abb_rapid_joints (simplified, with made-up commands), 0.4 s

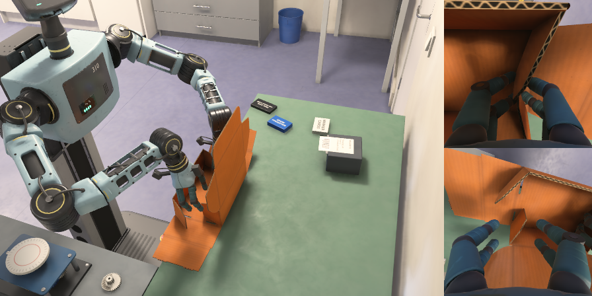R joints 63 40 -71 108 61 -86 -41, 490 -113 910, 24 9 -97, -24 97 3, 57, tips 19 -37 131, 19 37 131, -19 37 131, -19 -42 130. L joints 58 26 -73 85 62 -89 -36, 488 102 820, -1 0 -100, 0 100 0, 0, tips 18 4 130, 19 -9 130, -19 -2 128, -19 12 129. Torso joints 699. Base. Camera 896 -790 1770, -31 69 -65, 93 36 -7
T_ROB_R: MoveAbsJ [63.5,40.0,-71.2,107.9,61.0,-85.9,-40.6], v10, fine, tool0;
T_ROB_R: g_MoveTo 57.3;
T_ROB_R: Set_thumb [18.8,-36.8,130.9];
T_ROB_R: Set_index [18.6,36.7,131.1];
T_ROB_R: Set_middle [-18.6,36.7,131.0];
T_ROB_R: Set_ring [-18.6,-42.0,130.5];
T_ROB_L: MoveAbsJ [58.0,26.4,-72.6,84.6,62.0,-89.5,-35.7], v10, fine, tool0;
T_ROB_L: g_MoveTo 0.0;
T_ROB_L: Set_thumb [17.8,4.1,130.0];
T_ROB_L: Set_index [18.6,-9.4,130.4];
T_ROB_L: Set_middle [-18.6,-2.3,127.8];
T_ROB_L: Set_ring [-18.6,12.0,128.9];
Set_torso [699.2];
Set_base [0.0,0.0,0.0];

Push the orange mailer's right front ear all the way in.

T_ROB_R: MoveAbsJ [61.8,54.5,-67.7,102.5,86.7,-79.7,-112.0], v200, fine, tool0;
T_ROB_R: g_MoveTo 57.8;
T_ROB_R: Set_thumb [18.9,-37.4,130.9];
T_ROB_R: Set_index [18.6,37.1,131.1];
T_ROB_R: Set_middle [-18.6,38.2,130.9];
T_ROB_R: Set_ring [-18.6,-37.8,131.1];
T_ROB_L: MoveAbsJ [57.1,26.1,-73.2,83.3,61.6,-88.3,-36.3], v20, fine, tool0;
T_ROB_L: Set_thumb [18.6,-6.1,126.1];
T_ROB_L: Set_index [18.6,7.1,123.4];
T_ROB_L: Set_middle [-18.6,6.5,123.0];
T_ROB_L: Set_ring [-18.6,2.0,125.3];
Set_torso [697.4];
